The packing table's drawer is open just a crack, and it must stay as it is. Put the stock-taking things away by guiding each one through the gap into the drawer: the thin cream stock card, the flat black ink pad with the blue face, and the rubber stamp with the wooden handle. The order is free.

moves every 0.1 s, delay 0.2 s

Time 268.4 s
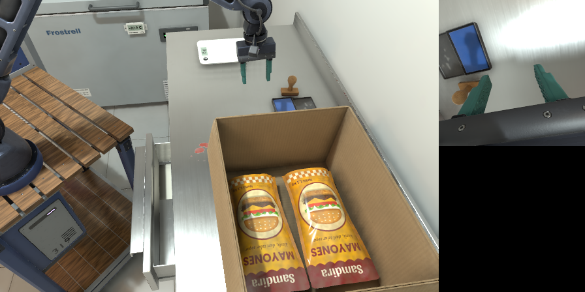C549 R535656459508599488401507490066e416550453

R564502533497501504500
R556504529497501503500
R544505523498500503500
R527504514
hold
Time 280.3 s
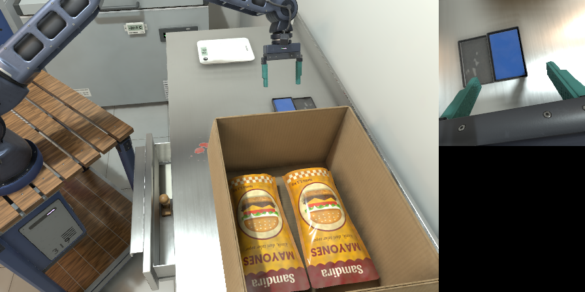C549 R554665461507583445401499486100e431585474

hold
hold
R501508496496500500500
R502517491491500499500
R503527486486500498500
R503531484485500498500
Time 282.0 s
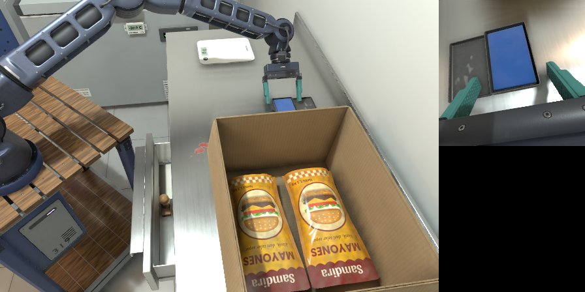C549 R556680456510571430401500487100e433599481

R499501500500500500490
R499501500500500500490
R499501500500500500490
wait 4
R490487495500497501500
R479474489501493501500
R465460482502489503500
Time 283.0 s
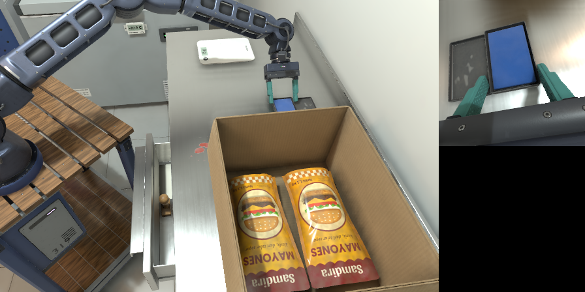C549 R556679456509571430401500487075e433599481

R456457478504486504500
R449463474505483507500
R444471471506480508500
R441480470507479510500
R440486469507478510500
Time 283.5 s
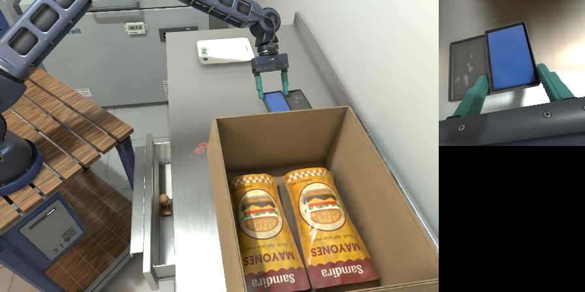C549 R543667449516574434404497472075e418576480

R440489470507478510500
R440491470507478510500
R440492472507477509500
R440492472508478509500
R439492472508478509500
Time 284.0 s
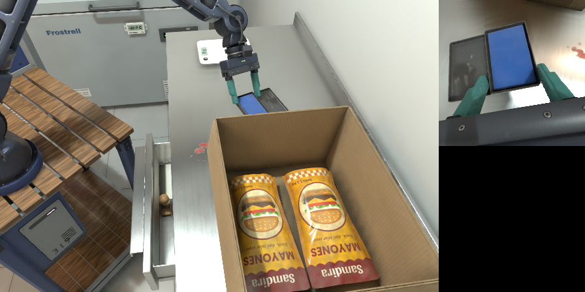C549 R517660436525583450420488441075e396542461

R438492472508478510500
R437492472507477510500
R436492471508477509500
R436492469508478509500
R437493465508479509500
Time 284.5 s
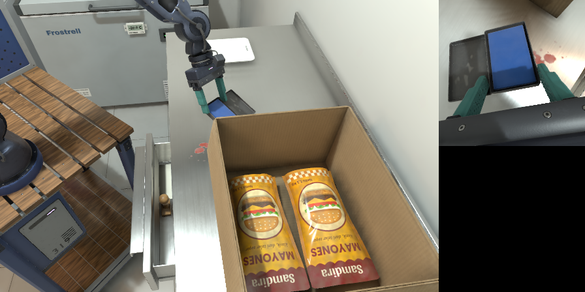C549 R495658425527590466442487420075e383525441

R443494458507480509500
R449495451506481509500
R459496443505482508500
R467497437505484507500
R475499433504485506500
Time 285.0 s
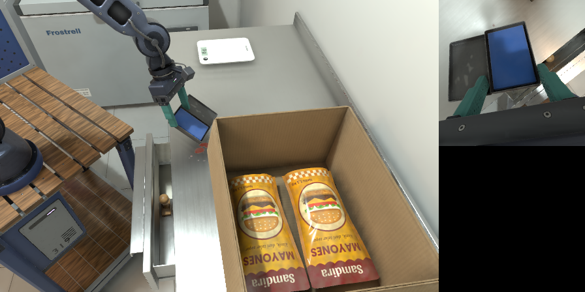C549 R471655410523596483469490405075e366513413

R480500430504486505500
R483502429503487505500
R483504429503488506500e507501489
R482508430503489506500
R481512432503489507500
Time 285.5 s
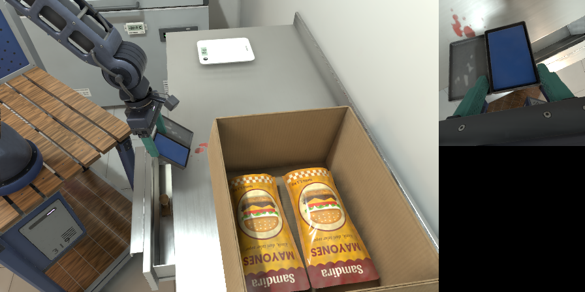C549 R460655381517598494492495400075e361511399

R480518437502490507500
R481521443502491507500
R483524453502492506500
R486524462502494505500
R490518476501496503500
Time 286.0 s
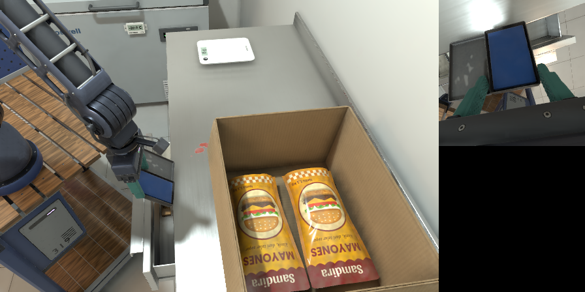C549 R453660357509600499506499400075e369513397

hold
hold
hold
hold
R501513494500499502500
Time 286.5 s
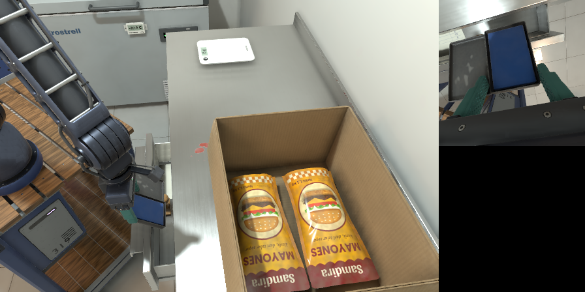C549 R449667347504600501511501401075e377515394

R502527488499498503500
R507540484
R512544485500498502500e555523491
R520544488500499499500
R527544493501499496500
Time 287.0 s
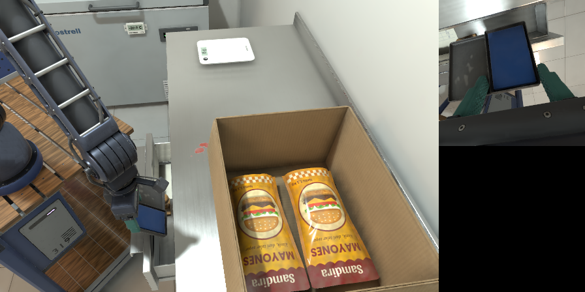C549 R451675344502600500513500401075e385518393

R532542497500500492500
R533542502501500489500
R526542503501500488500
R517543503501500489500
R507541501501500491500
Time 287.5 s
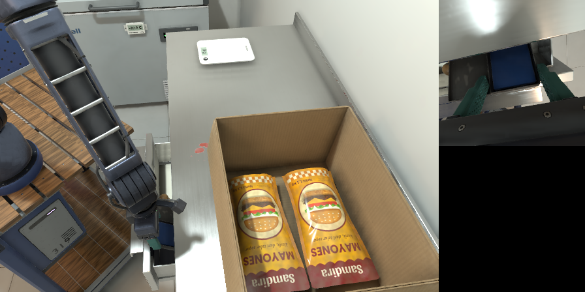C549 R462693342509600501514500401075e404527386

R502537500501500494500
R498533498501500495500
R498529498
R498520498
hold
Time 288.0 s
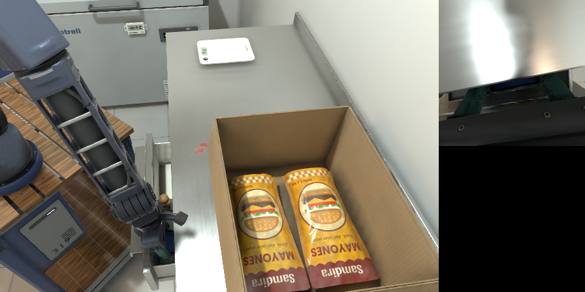C549 R464709342519598503514500401075e411535367

hold
hold
hold
R500500500500501500513
hold
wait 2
